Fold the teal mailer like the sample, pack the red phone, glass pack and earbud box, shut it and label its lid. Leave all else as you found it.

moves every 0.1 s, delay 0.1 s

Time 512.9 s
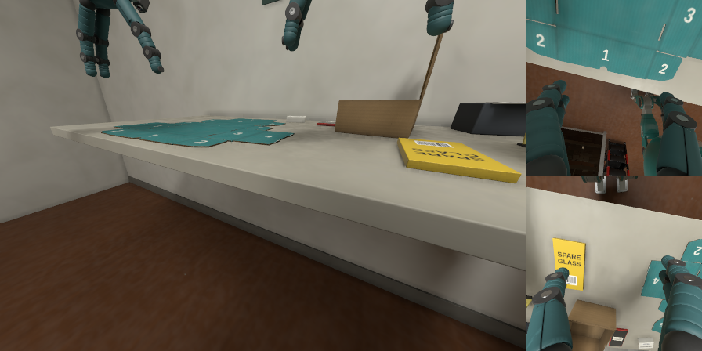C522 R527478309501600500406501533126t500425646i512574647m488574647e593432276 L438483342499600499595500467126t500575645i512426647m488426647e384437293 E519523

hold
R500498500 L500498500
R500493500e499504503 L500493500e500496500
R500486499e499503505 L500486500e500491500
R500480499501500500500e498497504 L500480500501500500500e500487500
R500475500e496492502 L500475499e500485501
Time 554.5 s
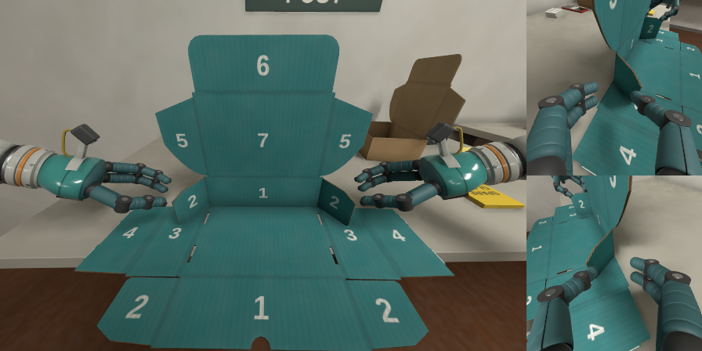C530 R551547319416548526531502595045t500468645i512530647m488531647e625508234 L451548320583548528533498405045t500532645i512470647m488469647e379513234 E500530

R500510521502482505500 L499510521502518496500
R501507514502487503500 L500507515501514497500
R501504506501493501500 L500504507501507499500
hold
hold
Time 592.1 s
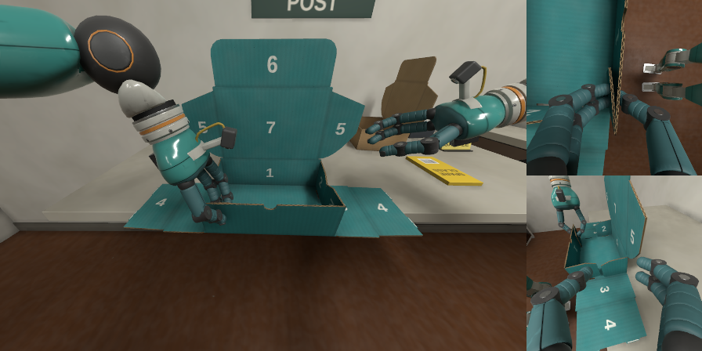C530 R557526328412542523523496597061t500461645i512539647m488539646e627494242 L483550306534594499499500400002t500507645i512487642m488489647e397491271 E500530

hold
hold
R500499500
hold
hold
hold
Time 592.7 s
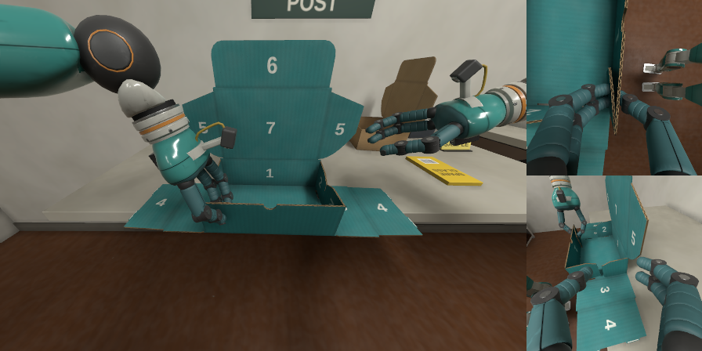C530 R557525328412542522523496597061t500461645i512539647m488539646e627494243 L483550306534594499499500400002t500508645i512487642m488489647e397491272 E500530

R501499478496507496500
R501500456490515493500 Lm500528484
R498509451483519495500
R494521459478520499500
R492528465474522501500e508469489
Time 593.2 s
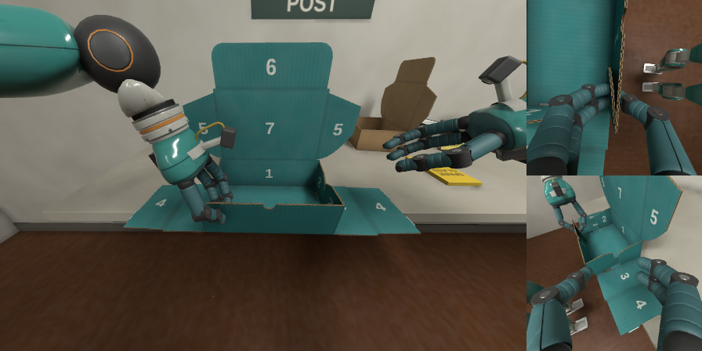C530 R557528312421553532544511589061t500461645i512539647m488539646e636483230 L483550306534594500499500400002t500508645i512487642m488489647e397491272 E500530

R493529469473522502500
R495524474477519502500
R496519481483514501500
R497510490490507501500
hold
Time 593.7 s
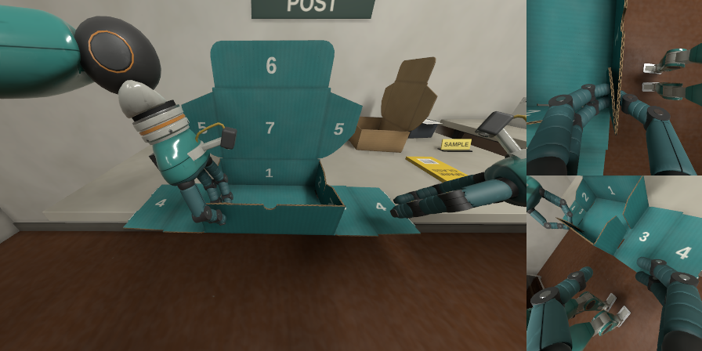C530 R554541298431564534568543559061t500461645i512539647m488539646e638471227 L483550306534594499499500400002t500508645i512487642m488489647e397491272 E500530

hold
hold
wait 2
R500501501
hold
hold
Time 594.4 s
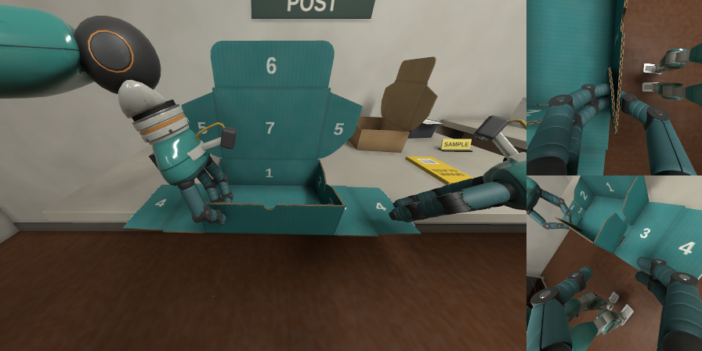C530 R554542298431564533568544558061t500461645i512539647m488539646e638471227 L483550306534594499499500400002t500508645i512487642m488489647e397491271 E500530

hold
R505507499497505504500 Lt500489495i500507497m500515493
R511515497494510509500 Lt500501500i500501500m500501500
R517524494491515515500 L501500502t500501500i500499500m500499500
R522531493488520519500 L502500503t500502500i500497500m500497500
R524534492487522521500 L503500504t500503499i500496500m500496499
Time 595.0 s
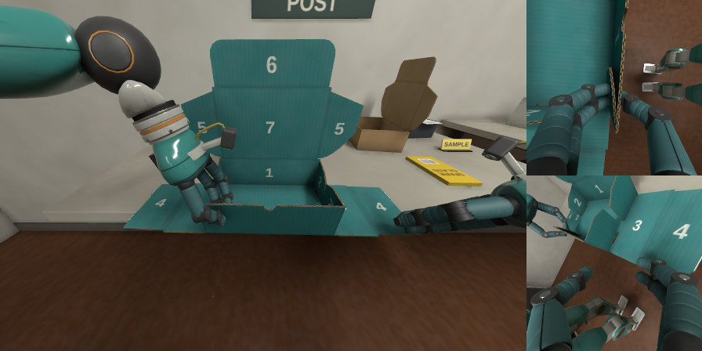C530 R558547296427558537569558545061t500461645i512539647m488539646e639478222 L483550306534594499499500400005t500510645i512487642m488488647e398491272 E500530

R523534492487522522500e492555452 L504500505t500512500i500489502m500490500
R522535494488521521500e482562451 L504500505t500523500i500477504m500483500
R520537497490519520500e473563457 L504500505t500532499i500464503m500477500
R515541505494514518500e464563474 L503500505t500530499i500464501m500474500
R508545512498509515500e460558494 L503502504t500526499i500469500m500473499
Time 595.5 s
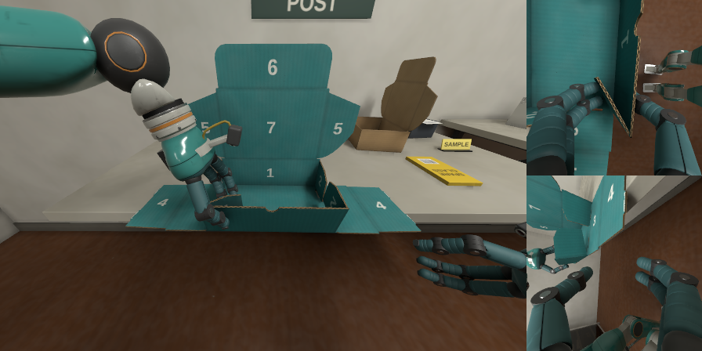C530 R570565294426538555548587504061t500461645i512539647m488539646e632507198 L485550309534594500499500400045t500531646i512465646m488472647e400491273 E500530

R502535514501505511500e463545505 L504499506t500523500i500474500m500472499
R500527510501503507500e470532507 L504501505t500518501i500486501m500476499
R500514505501502504500 L504500504i500491500m500484500
L504501504t500508500i500498500
L504501504t500505500i500502500
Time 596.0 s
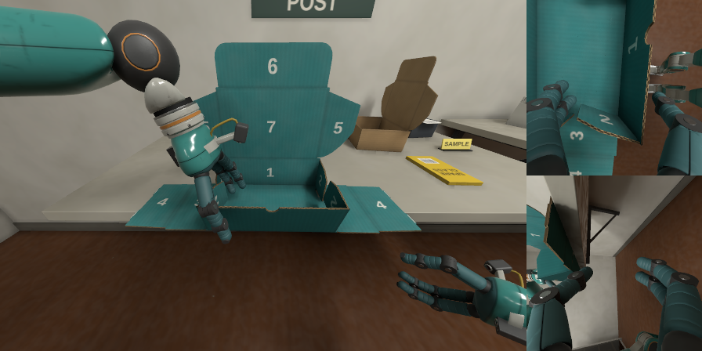C530 R572582299426524562531595500061t500461645i512539647m488539646e615529198 L487550311534594499499500400116t500565646i512428647m488435647e403491275 E500530

L504501504t500503500i500505500
L504502504
L504502503t500499500
L504502502500500501500
L504502500500500502500
